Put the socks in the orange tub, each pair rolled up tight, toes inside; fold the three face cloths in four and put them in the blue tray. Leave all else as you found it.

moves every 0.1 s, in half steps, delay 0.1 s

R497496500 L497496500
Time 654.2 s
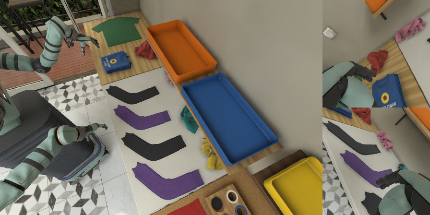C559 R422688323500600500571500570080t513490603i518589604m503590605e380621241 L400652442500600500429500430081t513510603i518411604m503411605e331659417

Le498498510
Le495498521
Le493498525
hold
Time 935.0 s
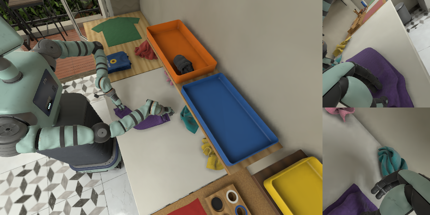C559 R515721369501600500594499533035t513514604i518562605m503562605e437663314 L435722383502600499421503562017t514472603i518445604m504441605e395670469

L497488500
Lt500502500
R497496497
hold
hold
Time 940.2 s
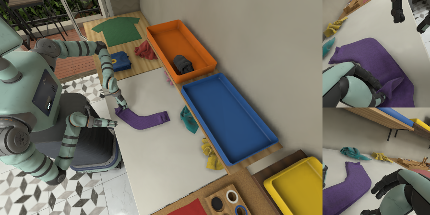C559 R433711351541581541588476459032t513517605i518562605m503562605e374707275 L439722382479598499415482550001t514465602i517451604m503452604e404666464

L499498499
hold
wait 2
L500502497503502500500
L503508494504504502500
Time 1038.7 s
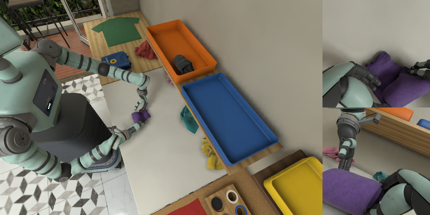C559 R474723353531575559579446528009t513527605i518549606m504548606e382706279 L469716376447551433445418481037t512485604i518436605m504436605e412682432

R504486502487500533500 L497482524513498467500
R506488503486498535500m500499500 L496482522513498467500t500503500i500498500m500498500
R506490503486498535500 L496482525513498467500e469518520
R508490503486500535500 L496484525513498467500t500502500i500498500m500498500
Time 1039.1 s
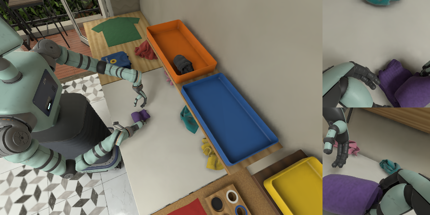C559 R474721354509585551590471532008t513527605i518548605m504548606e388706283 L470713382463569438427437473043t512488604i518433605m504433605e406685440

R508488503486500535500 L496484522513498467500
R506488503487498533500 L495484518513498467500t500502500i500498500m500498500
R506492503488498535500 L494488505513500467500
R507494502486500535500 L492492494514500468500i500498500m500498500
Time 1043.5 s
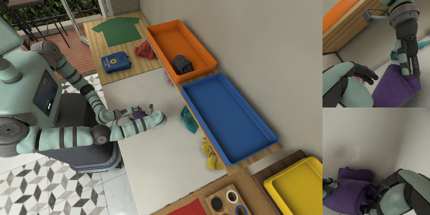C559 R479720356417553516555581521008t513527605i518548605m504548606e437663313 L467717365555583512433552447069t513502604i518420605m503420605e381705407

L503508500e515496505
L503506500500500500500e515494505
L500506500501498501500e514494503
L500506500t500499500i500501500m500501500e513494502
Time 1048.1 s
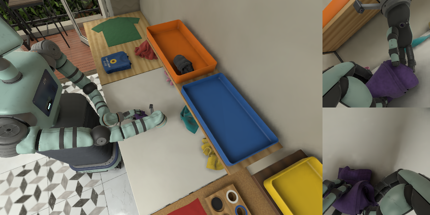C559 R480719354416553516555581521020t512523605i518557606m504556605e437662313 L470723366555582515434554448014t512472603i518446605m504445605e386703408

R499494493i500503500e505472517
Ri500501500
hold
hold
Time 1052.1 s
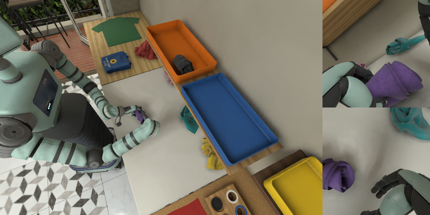C559 R483710338438576516577557527036t513515605i518564606m503564606e430677290 L470716368544590504426539446014t512473604i518446605m504446605e386703410

R493474469504496472500t500498500i500502500 L503426527486504518500e515494489
R493474469504496475500 L504422529486504518500m500506498e525488488
R493476469503498476500m500501500 L503422530489504515500t502486495e536482497
R492478467501498475500t500499500 L504424531495504510500e539478507
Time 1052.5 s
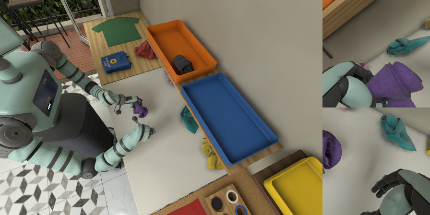C559 R483706331455587517587539530039t513513605i518566606m503565606e424682280 L471700374531595493420523445014t512473604i518447605m504446605e390701409

R489480467500498473500t500499500i500501500m500502500 L504424534498502504500t502485495e535480500
R487480468500498473500 L504424534499502501500e534478499
R487482468500498476500t500498500i500502500 L503426533499502501500e537476499
R487480468500498476500 L504426534498504504500e540472499
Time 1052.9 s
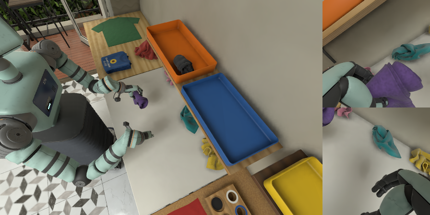C559 R481702324473595517593521531041t512513605i518566606m503567606e417687273 L472684381528596491417518447014t512473604i518447605m504447605e397697409

R487482468500498473500m500501500 L504426534e543468499
R489482467500498473500 L504424534499502501500e544464498
R490484474500498479500 L503424533497504503500e544462495
R494490487 L503424533e543458491
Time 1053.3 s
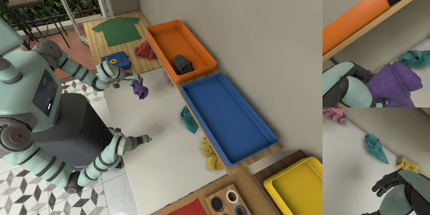C559 R480699316492598516595502533044t512511605i518568606m503568606e408690267 L474668388525596488416515449014t512473604i518447605m504447605e406690408

L505424536501502501500e542456489
L508424539501504499500e536454480
L509424540e533454468
R497496503 L508426541503502497500e531450466
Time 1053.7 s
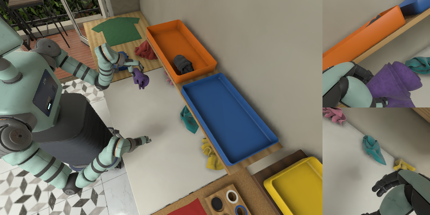C559 R480698315494599516594500533044t512511605i518568606m503568606e406691265 L476652396524596487414515451014t513473604i518447605m504447605e415681404

L508426541504504496500e531446472
L508424541e532442479
L508426541502502496500e532438487
L508424541503502494500e531438496
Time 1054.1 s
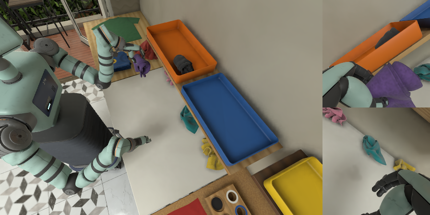C559 R480698315494598516594500533044t512511605i518568606m503568606e406691265 L478636404525596488413517454014t513473604i518447605m504447605e421668396

L508424541503502494500e531436507
L508424541502502496500e529434514
L516434547503504494500
L531454558505504493500
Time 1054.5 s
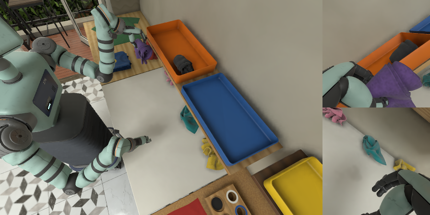C559 R480698315494598516594500533044t512511605i518568606m503568606e406691265 L481620413528595488412520456014t513473604i518447605m504447605e428653395

L545470567505504490500
L549476569503504489500
L551478567505504490500
L549476566505504490500
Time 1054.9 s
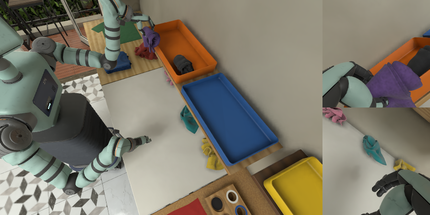C559 R480698316494598516594500533044t512511605i518568606m503568606e406691265 L492614427533594490412526460014t513473604i518447605m504447605e432647413

L548484559502504490500
L549498545500502494500
L551510535
L551514532500500500500
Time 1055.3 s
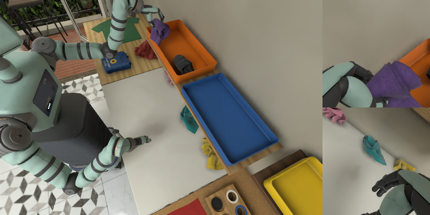C559 R480698316494599516594500533044t512511605i518568606m503568606e406691265 L504612438536593491412530462014t513473604i518447605m504447605e431642430

L551516532
L550516531499500499500
L547520528499500501500
L540532523
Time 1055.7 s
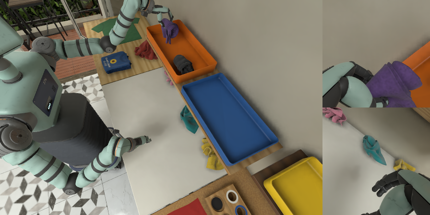C559 R480698316494599516594500533044t512511605i518568606m503568606e406691265 L515616445535593490412529462014t513473604i518447605m504447605e431637436

L536540516498500504500
L535546514497500506500
L526536511
L511518506
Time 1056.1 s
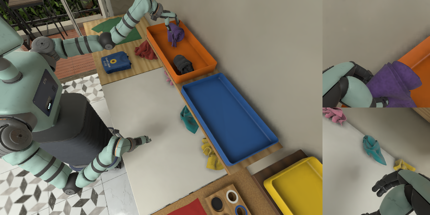C559 R480698316494599516594500533044t512511605i518568606m503568606e406691265 L524625449531594489411525462014t513473604i518447605m504447605e430633437

L500502500500500500500
L496498498
hold
hold
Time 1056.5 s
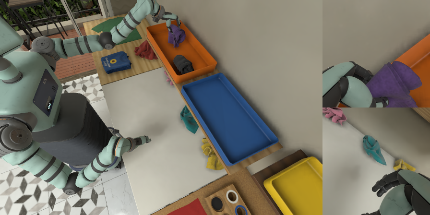C559 R480698316494599516594500533044t512511605i518568606m503568606e406691265 L525626449531594489411524462014t513473604i518447605m504447605e430633438

hold
hold
L496496498
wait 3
L506500503502500496500
L515502508502500493500
L519502509503500492500
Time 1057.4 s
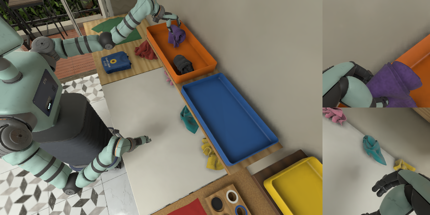C559 R480698316494599516594500533044t512511605i518568606m503568606e406691265 L526626450532594489411526462014t513473604i518447605m504447605e430633438

L518502508503500492500
L507506505
L494510500
L489512497501500499500
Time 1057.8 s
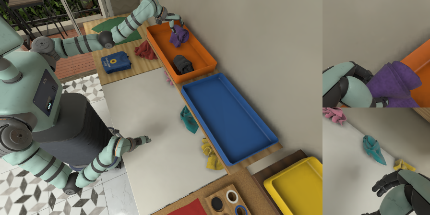C559 R480698316494599516594500533044t512511605i518568606m503568606e406691265 L530628451536593491412530462014t513473604i518447605m504447605e430632438

L487510495
L485510495498500504500
L479508492495500507500
L478508490495500507500
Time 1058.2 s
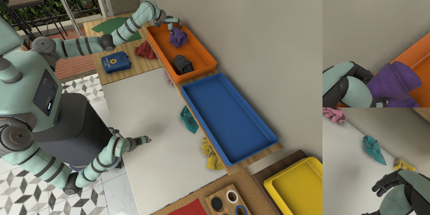C559 R480698316494599516594500533044t512511605i518568606m503568606e406691265 L528631451536593491412530462014t513473604i518447605m504447605e430637438

L478508490497500508500
L478508490497500511500
L479506492495500510500
L480508493495500510500
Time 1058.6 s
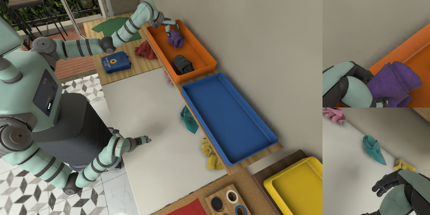C559 R480698316494599516594500533044t512511605i518568606m503568606e406691265 L523633449529595488411523461014t513473604i518447605m504447605e430640438

L480508493495500510500
L482508492495500510500
L483506494495500510500
L489502497498502507500
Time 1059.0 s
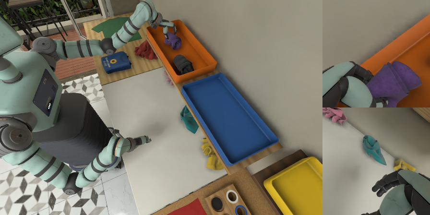C559 R480698316494599516594500533044t512511605i518568606m503568606e406691265 L520636447523596485409515461014t513473604i518447605m504447605e430641437

hold
hold
hold
L492504497495500507500
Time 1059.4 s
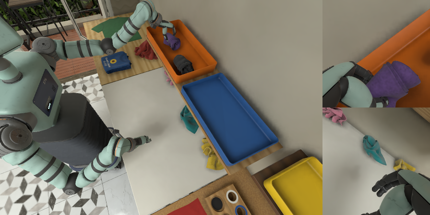C559 R480698316494599516594500533044t512511605i518568606m503568606e406691265 L519636447520597484409512461014t513473604i518447605m504447605e430641437

L486510494494500514500
L483510494494500517500
L485510495494500517500
L487510495494500517500
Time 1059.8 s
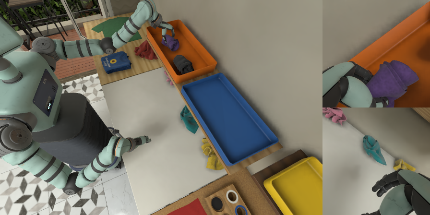C559 R480698316494599516594500533044t512511605i518568606m503568606e406691265 L516639445510597480408502461014t513473604i518447605m504447604e430639436

L490508498494500514500
L492510500494500514500
L493512498494500514500
L493514498495500513500
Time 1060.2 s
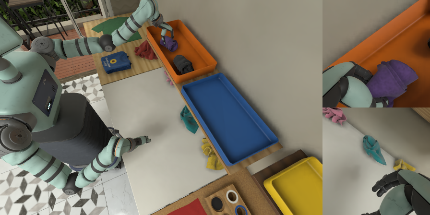C559 R479698315494598516594500533044t512511605i518568606m503568606e406691265 L514640445500597475408490461013t513473604i518447605m504448604e431634435

L493516498495500513500
hold
hold
Lm500503500
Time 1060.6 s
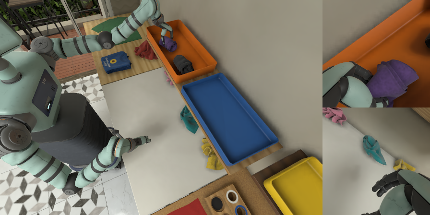C559 R479698315494598516594500533044t512511605i518568606m503568606e406691265 L514640444495596473409484461013t513474604i518448605m504448603e431630434

L497514500500500503500
L497512500
L497504500
L499494501500500500500t501486495
L499494501501500499500t500488497i500507498m500502501
Lt500489497m500502500
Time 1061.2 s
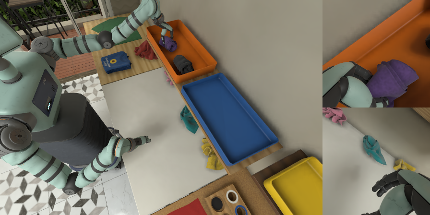C559 R480698315494598516594500533044t512511605i518568606m503568606e406691265 L514639444494596473409484461013t513474604i518448605m504448604e431629434

L497498500500500497500t500493498i500504499m500501500
Lt500498499i500500499m500499500
L497498500500500497500t500506500i500494500m500494500
Lt499503500i500497500m500497500
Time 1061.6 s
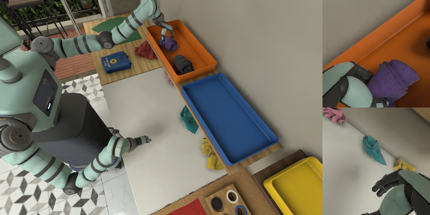C559 R480698315494599516594500533044t512511605i518568606m503568606e406691265 L514639445496596473409485461016t513475604i518447605m504447605e431630434

L497498500501500499500t499507500i499492500m499492500
L497498500503500497500t499503500i499495500m500497500
Lt500509500i499490500m500493500
L497496500t500505500i500498500m500498500
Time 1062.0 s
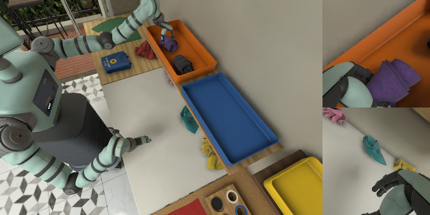C559 R480698316494599516594500533044t512511605i518568606m503568606e406691265 L514639445497597474409487461030t512482604i518439605m503440605e431631434

L497496500500500497500t500508500i500495500m500493500
Lt500501500i500499500m500497500
L497496500502500496500t500505500i500494500m500493500
Lt500501500i500498500m500498500
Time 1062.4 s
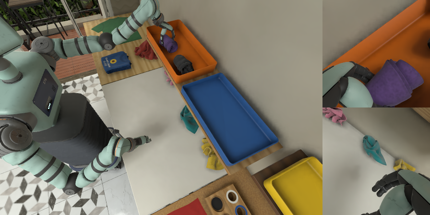C559 R480698316494599516594500533044t512511605i518568606m503568606e406691265 L515639445499597475409488461043t512489605i517434605m504434605e431632434

L497498500500500497500t500505500i500494500m500494500
L497498500500500497500t500502500i500498500m500498500
L496496501503500497500t501506500i500494500m500494500
L496496501503500497500t501502500i500498500m500498500
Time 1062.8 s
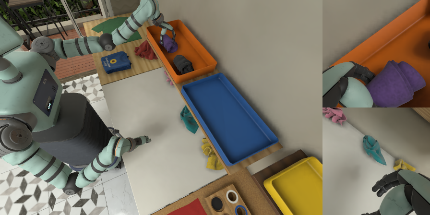C559 R480698316494599516594500533044t512511605i518568606m503568606e406691265 L515639445501597475408491461051t512492605i517429605m503429605e431633435

L497498500500500497500t500506500i500494500m500494500
L497496500500500497500t500503500i500498500m500497500
L496496498502500496500t500507500i500494500m500493500
L496496498t500503500i500497500m500497500
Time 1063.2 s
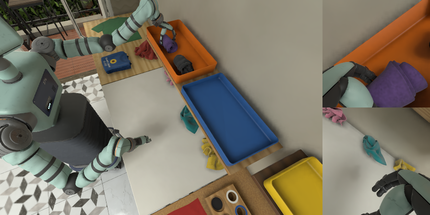C559 R480698316494599516594500533044t512511605i518568606m503568606e406691265 L515639445503597477408493461061t513497605i517424605m503424605e431634435

L496490501503500494500t500504500i500495500m500496500
L494480503505500493500t500503500m500497500
L493478501507500493500t500503500i500497500m500497500
L493476501507500493500t500503500i500498500m500497500
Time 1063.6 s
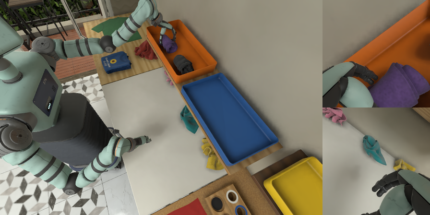C559 R480698316494599516594500533044t512511605i518568606m503568606e406691265 L515637445507598479408498461071t513502605i518419605m503419605e431636435

L496478501506500492500i500498500e498500510
L494476503506500492500
L489472499506500492500
L485466498506500492500
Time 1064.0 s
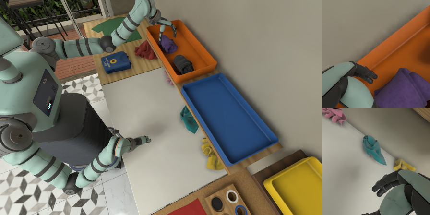C559 R480698316494598516594500533044t512511605i518568606m503568606e406691265 L515632446512598484408505461076t512505605i518416605m503417605e431637436

L482464495509500492500
L482464495509500492500
L482464498508498490500
L482464498508498490500
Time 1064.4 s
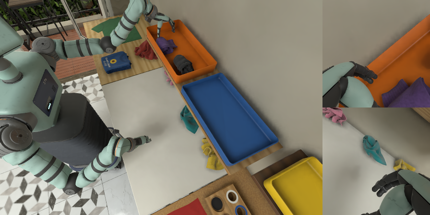C559 R480698316494599516594500533044t512511605i518568606m503568606e406691265 L512625445519598490409514461076t512505605i518416605m503417605e431638436

L483464496506500492500
L483466496506500492500
L487478498
hold
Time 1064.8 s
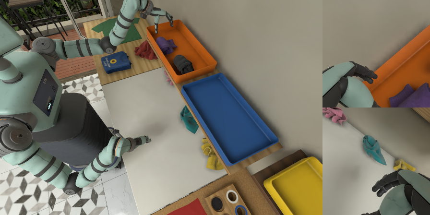C559 R480698316494599516594500533044t512511605i518568606m503568606e406691265 L509618445526596495410522461076t512505605i518416605m503417605e431638435

L497496500
hold
hold
hold
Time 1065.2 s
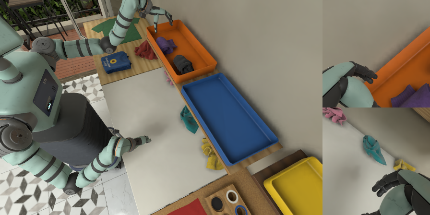C559 R480698316494599516594500533044t512511605i518568606m503568606e406691265 L509617445526596496411522461076t512505605i518416605m503417605e431638435

hold
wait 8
Lm500501500
L493500493500500506500t500499500i500501500
L489502485498500513500t500494501i500504501m500502500
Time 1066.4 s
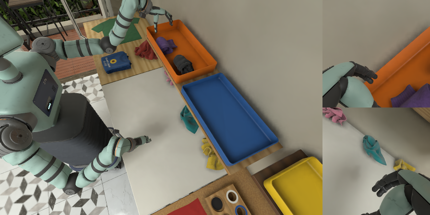C559 R480698316494599516594500533044t512511605i518568606m503568606e406691265 L509617445525597496410522461076t512505605i518416605m503417605e431638435

L488502484496500517500t500496500i500505500m500505500
L488502484496500517500t500497500m500505500
L488502484496500517500t500498499m500505500
L488502484495500515500t500498499i500503499m500505500
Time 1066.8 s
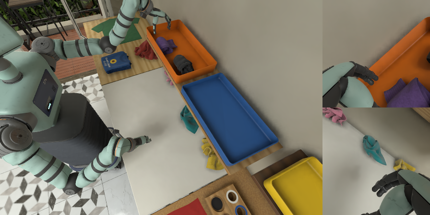C559 R480698315494599516594500533044t512511605i518568606m503568606e406691265 L506619441514599493408510461067t513501605i518421606m503422605e432635432

L488504484495500515500t500497500i500504500m500505500
L489504485496500517500t500495500i500505500m500505500
L489504485496500517500t500495500i500506500m500504500
L488504484495500515500t500496500m500505500
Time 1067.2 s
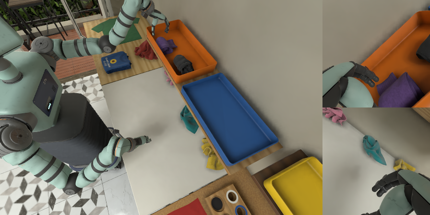C559 R480698316494599516594500533044t512511605i518568606m503568606e406691265 L504620438501599490408497461057t513497605i517426605m503427605e433631427

L491506487497500514500t500496500i500505500
L495508491495500513500t500495500i500505500m500505500
L496510496495500513500
L497510497495500513500t500496500i500505500m500504500
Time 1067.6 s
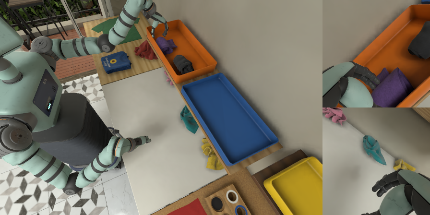C559 R480698315494598516594500533044t512511605i518568606m503568606e406691265 L503622435490599486409486461047t513491605i517432605m503433605e433627424

L497510497494500511500t500496500m500503500
L496510496494500511500t500496500i500504500m500504500
L495510494495500513500t500496500
L493512495495500513500t500496500
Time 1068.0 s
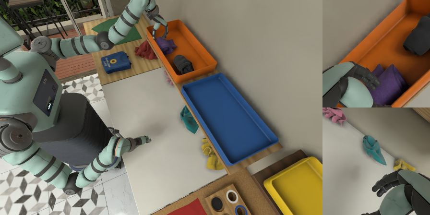C559 R480698316494599516594500533044t512511605i518568606m503568606e406691265 L503625434481597482411476462038t513487605i517437605m504437605e433623424

L494510497i500502500
L496510501497500503500t500492499i500506499m500503499
L496510501t500499500i500501500m500501500
L496510501i500499500
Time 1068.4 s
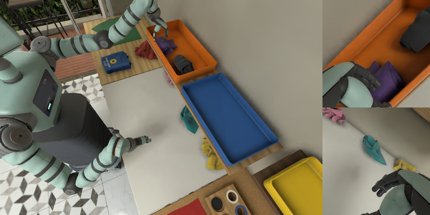C559 R480698315494598516594500533044t512511605i518568606m503568606e406691265 L503628434476595480412470463029t513482604i517441605m504439605e433621424

L494508500t500502500
L494508500t500501500m500499500
L501504501
L506500503503500497500
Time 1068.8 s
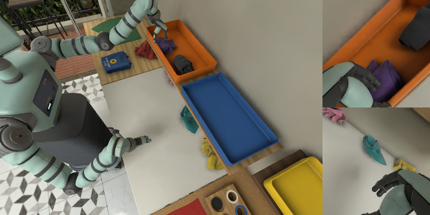C559 R480698315494598516594500533044t512511605i518568606m503568606e406691265 L503631434476595480412470463032t513483604i517439605m504439605e433624424

L505496506503500494500
L507496507502500493500
L508496506502500493500
L507498505503498494500
